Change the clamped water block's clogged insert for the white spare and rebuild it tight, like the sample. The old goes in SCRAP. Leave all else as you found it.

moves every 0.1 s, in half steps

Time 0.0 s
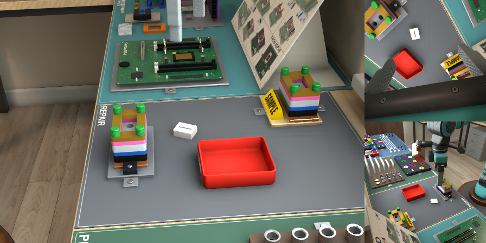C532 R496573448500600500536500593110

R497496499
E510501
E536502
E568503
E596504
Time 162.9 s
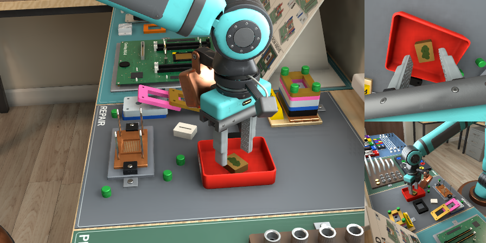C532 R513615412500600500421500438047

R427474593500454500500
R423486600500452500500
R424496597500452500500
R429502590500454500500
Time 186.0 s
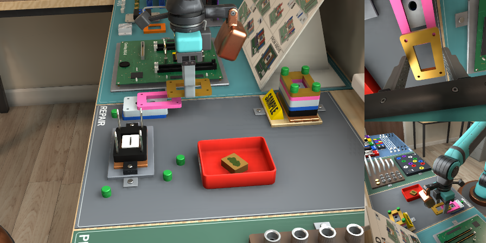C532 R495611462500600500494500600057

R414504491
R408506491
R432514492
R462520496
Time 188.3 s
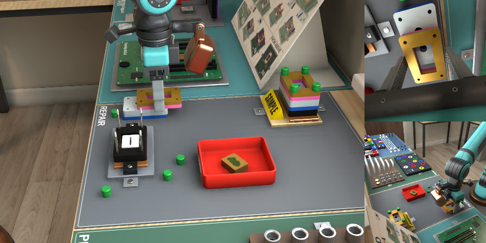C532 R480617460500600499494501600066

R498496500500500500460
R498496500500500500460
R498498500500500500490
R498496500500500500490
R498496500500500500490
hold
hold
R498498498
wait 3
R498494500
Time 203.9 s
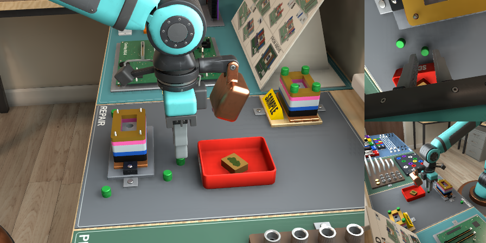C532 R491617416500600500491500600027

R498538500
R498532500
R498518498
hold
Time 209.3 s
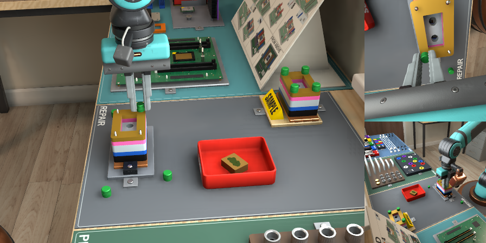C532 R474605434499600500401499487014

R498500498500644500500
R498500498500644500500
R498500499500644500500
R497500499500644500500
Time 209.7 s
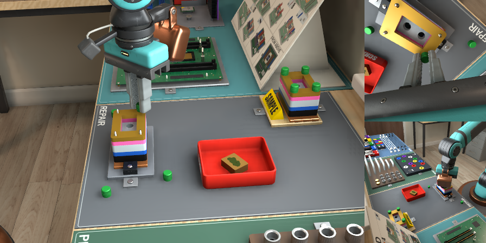C532 R474605434500600501430499572014

R497500500500644500500
R497500498500642500500
R496500498500642500500
R496500499498644499500
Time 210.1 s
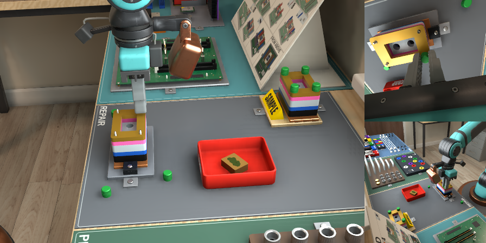C532 R474605434500600501505499600014

R498500498498644500500
R498500498500644500500
R497500499500644500500
R497500499500644500500
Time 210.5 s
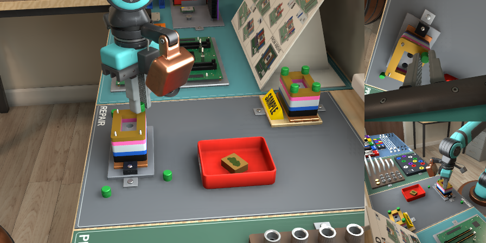C532 R474605434501600500577499564014

R497500500500644500500
R498500499500644500500
R498500499500642500500
R498500500500642500500
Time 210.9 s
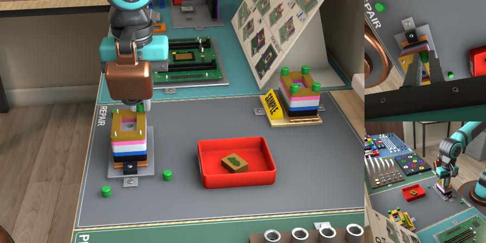C532 R474605434501600500600499498014

R498500498500644500500
R498500498500636500500
R497500499500598500500
R497500500500554500500
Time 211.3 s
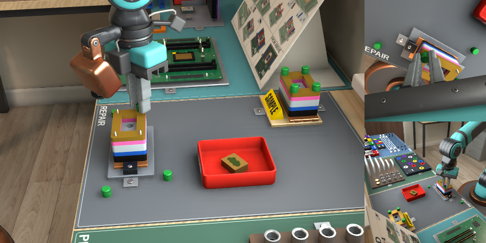C532 R474605434500600499569499427014

hold
hold
hold
hold
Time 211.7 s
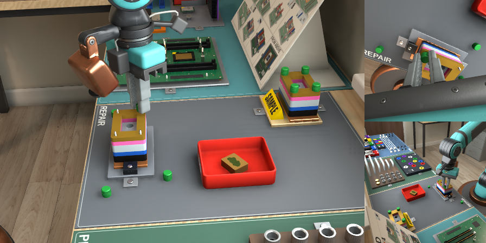C532 R474605434500600499565499424014

R498500499500454500510
R498500499500408500509
R499500499500374500500
R497498500500362500500
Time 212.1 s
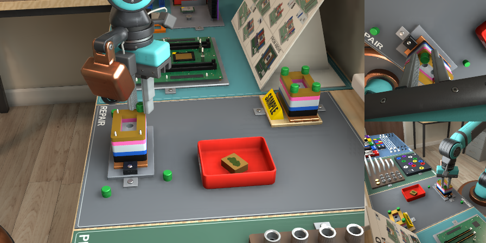C532 R474606434500600500593500464023

R497496499500358500500
R498496499500358500500
R498496498500358500500
R498498500500358500500
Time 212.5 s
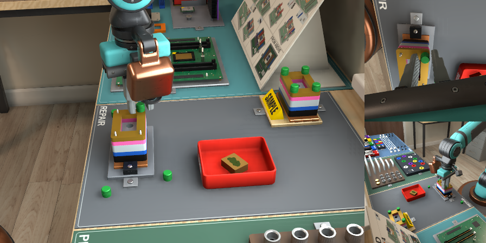C532 R474606434500600500590500543023

R498498499500356500500
R497498501501356498500
R497496500501358499500
R497496499502358499500
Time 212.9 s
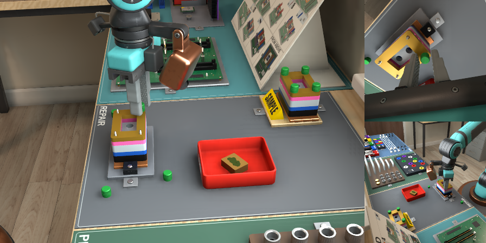C532 R474606434500600500529500596023

R497496499500358500500
R498498498500358500500
R498498498500358500500
R498498500500358500500
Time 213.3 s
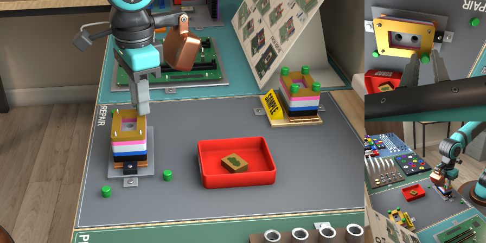C532 R474606434500600500459500591023

R498496499500358500500
R498496499500356500500
R496496498501356501500
R497498499501358502500
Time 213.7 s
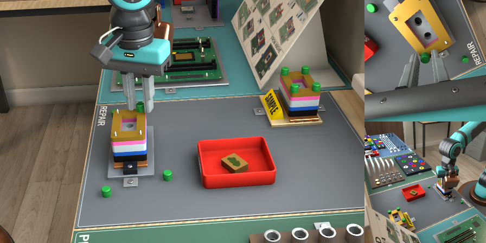C532 R474605434500600500402500522023

R497498499500358500500
R498498498500358500500
R498496498500358500500
R498496499500358500500
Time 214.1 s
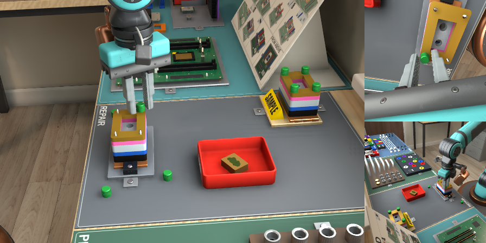C532 R474605434500600500417500444023

R498496499500358500500
R498498499500364500500
R497498500500402500500
hold
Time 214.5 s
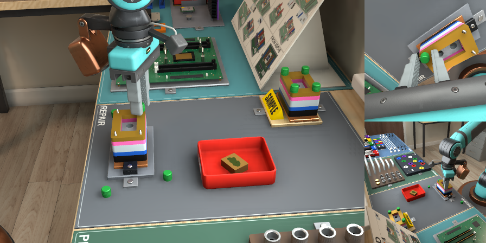C532 R474605434500600500472500404023

hold
hold
R498496499500498500500
hold
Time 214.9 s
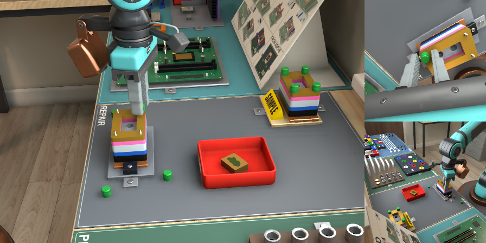C532 R474605434500600500477500403023

hold
hold
R498498499500546500478
R498498499500592500500
R498498499500628500500
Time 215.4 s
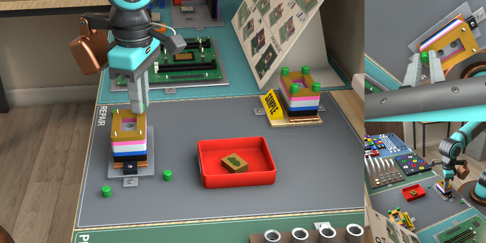C532 R474605434500600500465500406014

R499498498500640500500
R499498498500642500500
R499498499500642500500
R498498499500642500500
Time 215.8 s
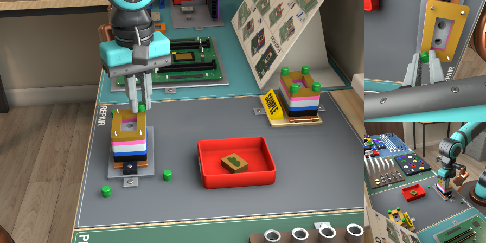C532 R474605434499600500405499468014

R499498497500644500500
R498498498500644500500
R498498498500642500500
R498498499500642500500
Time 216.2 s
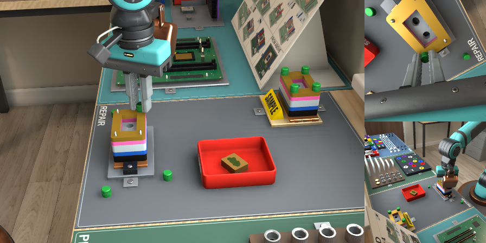C532 R474605434500600501412499548014

R496498497500642500500
R496498498500642500500
R497498498500642500500
R496498498500642500500
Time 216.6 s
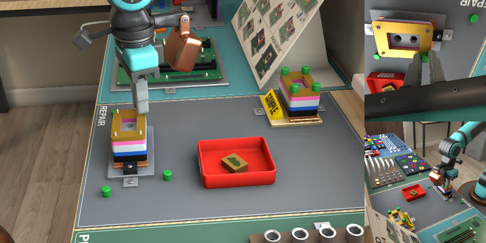C532 R474605434500600501475499597014

R496498499500644500500
R496498498500644500500
R496498499500642502500
R497498499501642502500
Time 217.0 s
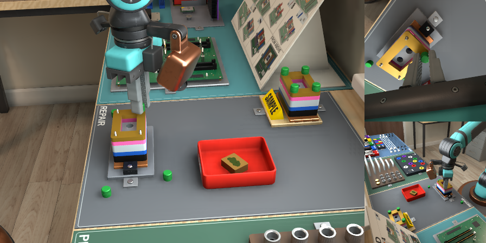C532 R474605434501600501554499584014

R497496499498642501500
R497496500499642501500
R497496501500642500500
R498496499500644500500
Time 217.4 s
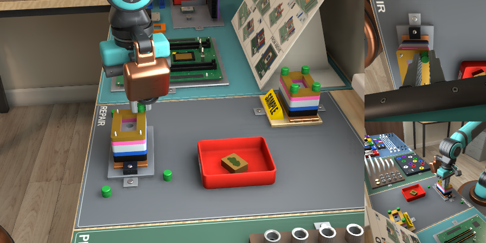C532 R474605434501600500598500518014

R498496500500644500500
R498496500500642500500
R498496499500634500500
R497496499500596500500
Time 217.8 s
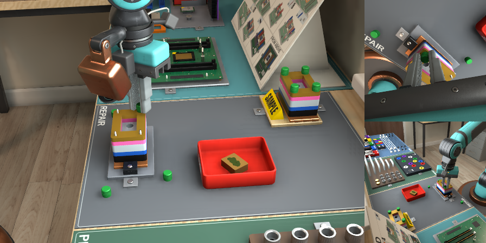C532 R474605434500600499581500441014

R497496500500554500500
hold
hold
hold
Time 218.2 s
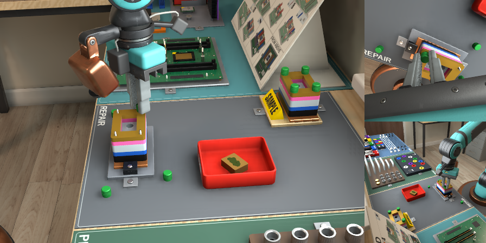C532 R474605434500600499565500424014

hold
R498496499501454498510
R498496499501408498508
R499496499500374500500
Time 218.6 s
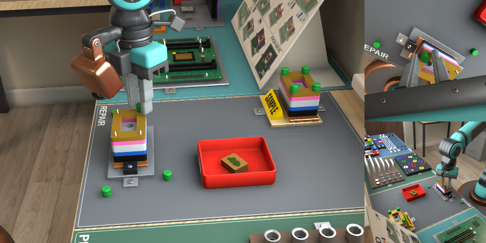C532 R474605434500600499573500432024

R497498500500362500500
R498498501500358500500
R498498501500358500500
R498498500500358500500
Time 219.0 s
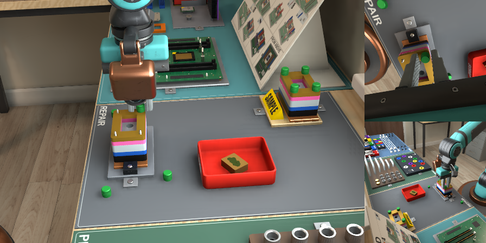C532 R474605434500600500600500504022

R498498500500358500500
R498498499501356498500
R497496498501356498500
R497496497501358499500
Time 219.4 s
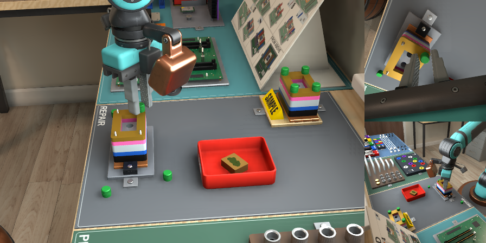C532 R474605434500600500557500582022

R497496499500358500500
R497498499500358500500
R498498500500358500500
R498498498500358500500
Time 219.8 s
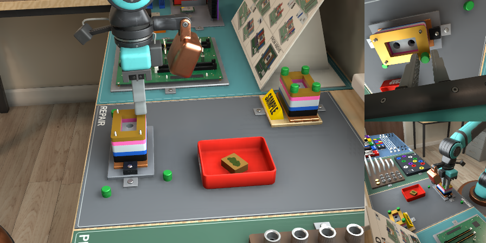C532 R474605434500600500479500598022

R498498500500358500500
R498498499502356501500
R498498499502356501500
R499496499500358500500
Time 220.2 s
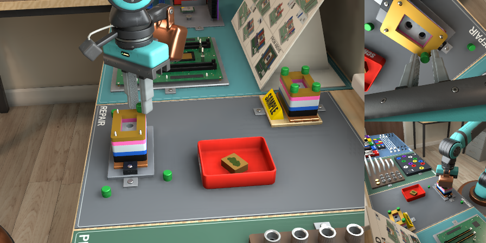C532 R474605434500600500419500559022

R497496499500358500500
R497496499500358500500
R498498498500358500500
R498498498500358500500
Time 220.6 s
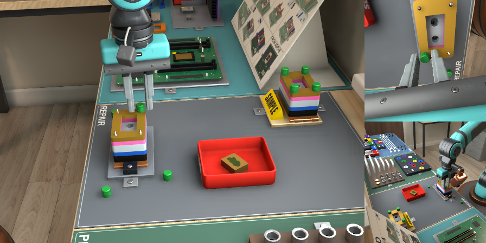C532 R474605434500600500404500472022

R498498499500358500500
R498498499500356500500
R498498499500364500500
R497498500500402500500
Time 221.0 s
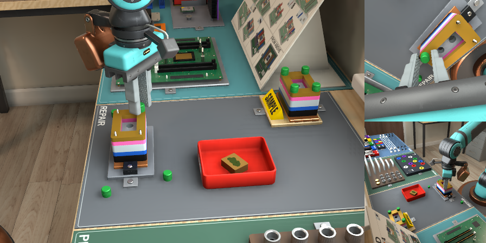C532 R474605434500600500455500411022

hold
hold
R498496499
hold
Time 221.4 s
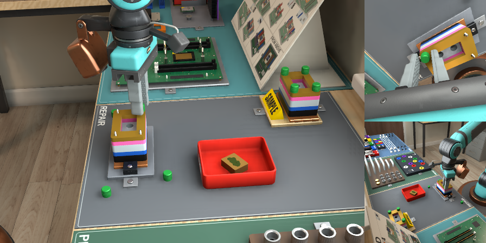C532 R474605434500600500477500403022

R498496499500500500500
hold
R498498499500524500478
R498498499500568500500
R498498499500608500500
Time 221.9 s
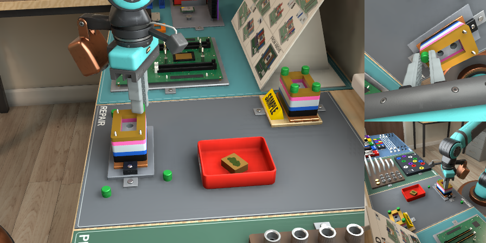C532 R474605434500600500464500407014

R497498499500632500500
R499498498500640500500
R499498499500644500500
R498498499500644500500
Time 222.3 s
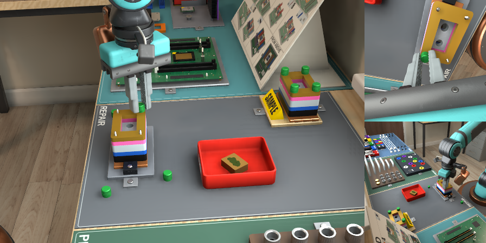C532 R474605434499600500409499458014

R498498499500644500500
R498498498500642500500
R498498498500642500500
R498498498500642500500
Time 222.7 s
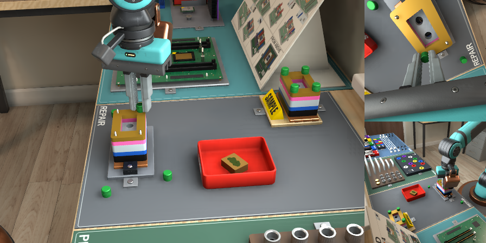C532 R474605434499600500408499538014

R497498499499642498500
R496498498499642498500
R497498497499642499500
R497498498500644500500
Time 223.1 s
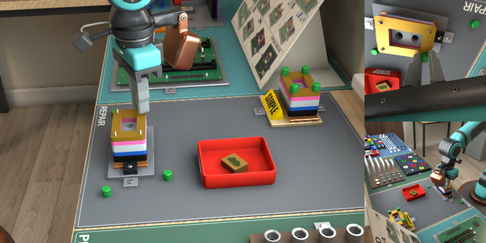C532 R474605434500600501455499589014

R496500499500644500500
R496500499500644500500
R496500498500642500500
R498500499500642500500
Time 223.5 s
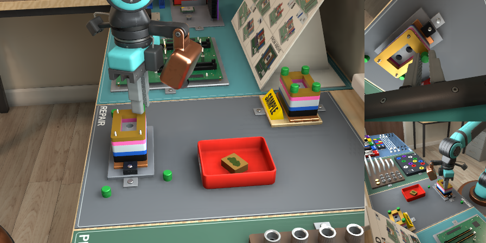C532 R474605434501600501536499593014

R497500499500642500500
R497500500498642501500
R497500500500642500500
R498500499500642500500
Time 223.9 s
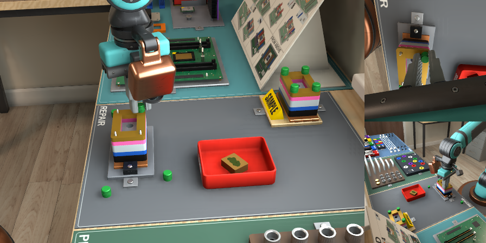C532 R474605434501600500596499528014

R498500499500642500500
R498500500502644500500
R498500498502644500500
R497500499500618500500
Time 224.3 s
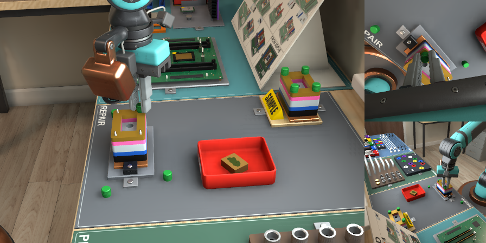C532 R474605434501600500586499449014

R497500499500574500500
hold
hold
hold
